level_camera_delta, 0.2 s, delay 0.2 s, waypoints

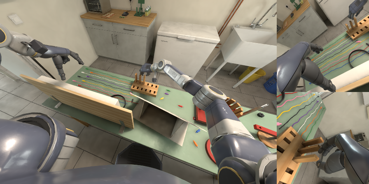R 56 553 585, 2 91 41, -94 -13 32, 19, tips 15 30 125, 24 64 126, 6 64 126, -10 40 66, -22 39 60. L -318 299 349, 0 100 0, -33 0 -95, 96, tips 15 12 123, 23 -106 124, 6 -106 125, -10 -40 66, -21 -39 60. Base. Camera 1470, 0 81 58, 100 0 0

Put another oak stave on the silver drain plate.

R501506500500500500501t499499500i500500500m500500500r500500500l500500500 L500500500500500500500t500500500i500500500m500500500l500500500 B500500500
